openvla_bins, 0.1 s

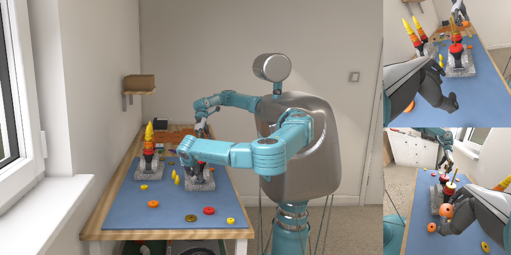R 76 80 1497, 35 94 -1, -53 19 -83, 22, tips 16 21 107, 17 71 108, 6 44 66. L 23 202 1187, 36 83 41, 49 21 -85, 34, tips 15 -13 110, 16 -81 111, 6 -43 74. Base. Camera 573, 1 -97 -23

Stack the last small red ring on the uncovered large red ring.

125 116 115 129 131 129 48 128 128 128 128 128 128 128 128 128 135 137 114 126 126 127 92 128 128 128 128 128 128 128 128 128 128 128 128
